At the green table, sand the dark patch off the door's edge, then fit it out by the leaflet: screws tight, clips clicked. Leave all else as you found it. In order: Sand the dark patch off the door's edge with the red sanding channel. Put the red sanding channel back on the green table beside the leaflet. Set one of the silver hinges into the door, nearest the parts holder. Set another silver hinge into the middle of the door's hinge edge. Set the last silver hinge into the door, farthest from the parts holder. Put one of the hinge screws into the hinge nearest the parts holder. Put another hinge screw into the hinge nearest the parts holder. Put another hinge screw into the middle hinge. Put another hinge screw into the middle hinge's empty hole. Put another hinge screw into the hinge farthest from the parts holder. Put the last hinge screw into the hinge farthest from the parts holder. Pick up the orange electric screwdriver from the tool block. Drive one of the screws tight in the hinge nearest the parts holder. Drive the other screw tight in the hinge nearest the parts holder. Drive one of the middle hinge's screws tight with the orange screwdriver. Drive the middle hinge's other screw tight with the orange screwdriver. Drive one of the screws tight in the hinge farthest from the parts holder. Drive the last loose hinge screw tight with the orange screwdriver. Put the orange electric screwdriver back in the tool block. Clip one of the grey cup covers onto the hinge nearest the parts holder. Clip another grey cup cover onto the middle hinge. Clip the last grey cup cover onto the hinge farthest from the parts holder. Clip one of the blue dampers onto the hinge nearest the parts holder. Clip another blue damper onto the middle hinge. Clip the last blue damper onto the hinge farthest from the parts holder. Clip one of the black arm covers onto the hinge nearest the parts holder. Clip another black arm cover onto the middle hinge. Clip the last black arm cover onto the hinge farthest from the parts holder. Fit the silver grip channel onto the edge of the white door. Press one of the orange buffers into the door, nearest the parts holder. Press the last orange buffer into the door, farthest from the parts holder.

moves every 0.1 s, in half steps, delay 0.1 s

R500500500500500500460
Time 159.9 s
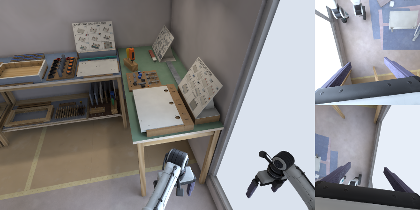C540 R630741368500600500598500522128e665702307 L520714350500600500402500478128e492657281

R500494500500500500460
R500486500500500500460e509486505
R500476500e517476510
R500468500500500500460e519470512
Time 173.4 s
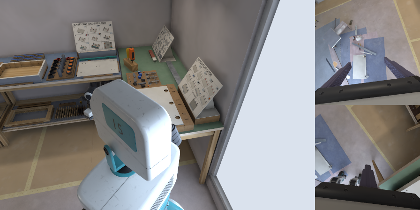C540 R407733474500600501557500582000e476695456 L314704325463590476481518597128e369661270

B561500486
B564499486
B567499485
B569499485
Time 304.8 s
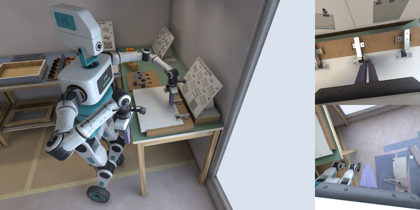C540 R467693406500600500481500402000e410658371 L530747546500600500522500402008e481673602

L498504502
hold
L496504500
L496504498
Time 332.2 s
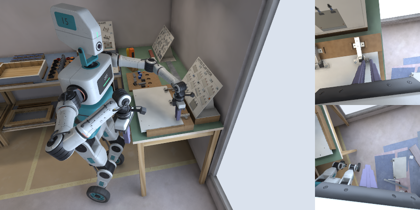C540 R467693406500600500481500402000e410658371 L539743504500600500522500402017e491671563

L471452553500496500540
L462462574500494502540
L457472585500494502540
L453478589500494502520
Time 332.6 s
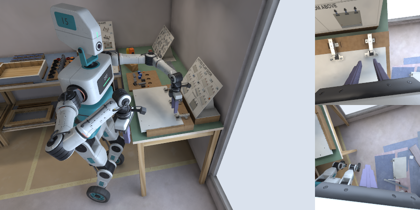C540 R467693406500600500481500402000e410658371 L531734520501600500526500403057e489668582

L451480592500494502500e468486598
L451478592500494502500e462482595
L453478591500494502500
L453478591500494502500
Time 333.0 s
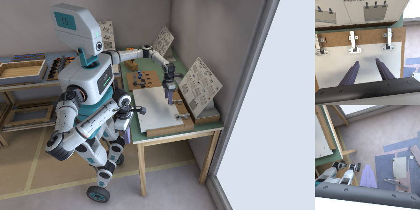C540 R467693406500600500481500402000e410659371 L521730540501600500530499405064e481665604

L454478593500494502500
L452480594502494502500
L453480591502494502500
L455480591500494502500
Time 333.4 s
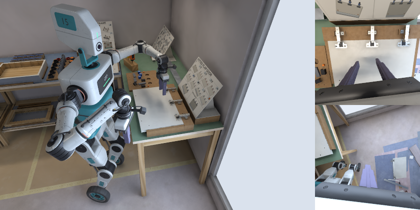C540 R467693406500600500481500402000e410658371 L510725560501600500534500406064e467663622

L455480591500494502500
L453480591500494502500
L456478593502496502500
L455478591502496502500
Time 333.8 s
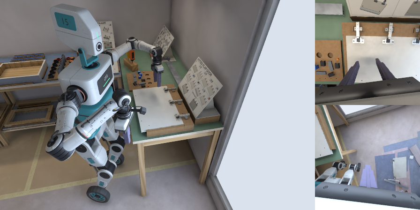C540 R467693406500600500481500402000e410658371 L500720581501600500538499408064e448663634

L455482591500494502500
L458482593
L458480593502496502500
L457482591502494502500
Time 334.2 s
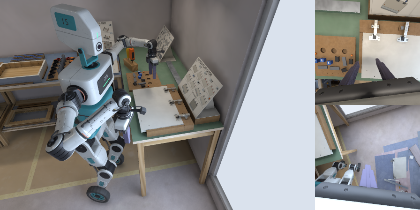C540 R467693406500600500481500402000e410658371 L491716602500600500542500409064e428663641

L456482593
L456482593500496500500
Re502500500 L456484593500494500500e432510501
L456486593e439506498
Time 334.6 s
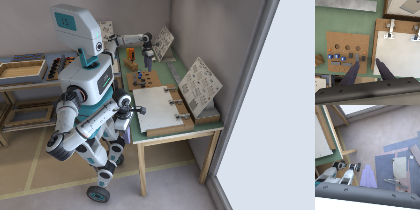C540 R467692406500600500481500402000e410658371 L481712623500600499545499411064e411664642

Re500502500 L455486591502496502500e441484494
L455486591502496502500e441466490
R500500500 L455486591502496500500e444454488
L456488593502496500500e452448485
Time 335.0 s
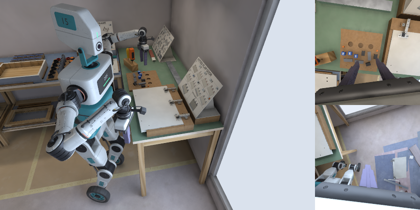C540 R467693406500600500481500402000e410659371 L471709643500600499548500412064e398658640

L456488593500496500500e462458486
L456488593502496500500
L453488591502494500500
L453490591
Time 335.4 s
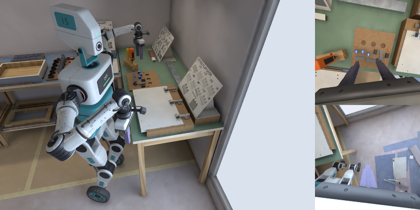C540 R467693406500600500481500402000e410659371 L461706664500600499551499414064e392652638

L454490593502496500500
L454490593502496502500
L453490591502496502500
L455492591502496500500e525502507
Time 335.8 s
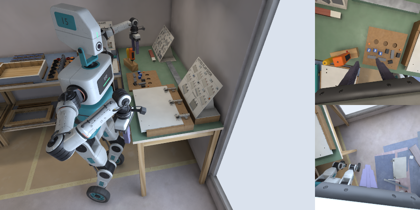C540 R467693406500600500481500402000e410659371 L450703685500600499553499415064e393650638

L455490591502496500500e537500510
L461490585502496502500e549498511
L465496572502496502500
L479510547
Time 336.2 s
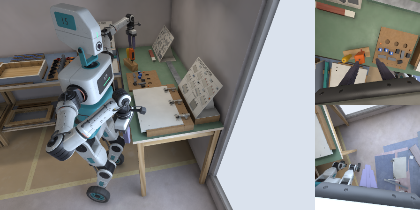C540 R467692406500600500481500402000e410658371 L441702703500600499556499417064e404650640

L491518525
L497514510
hold
hold
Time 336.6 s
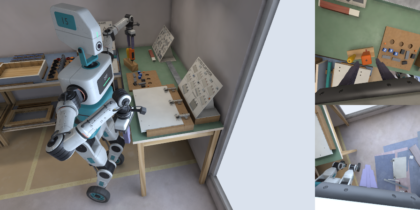C540 R467693406500600500481500402000e410658371 L439704707500600500556500417064e406651641

hold
hold
hold
L502500502
hold
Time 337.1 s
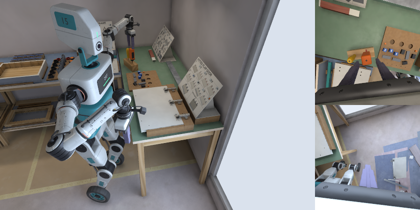C540 R467693406500600500481500402000e410658371 L439704707500600500556500417064e406651641

hold
hold
L500522504
L503546508498500502500
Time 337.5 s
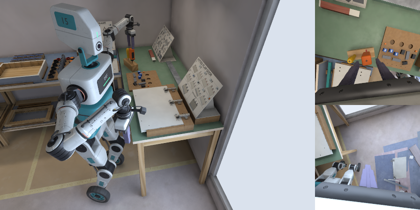C540 R467693406500600500481500402000e410658371 L439706707500600500556500417064e406652641

L503564508
L500572504
L498574500
L498570498
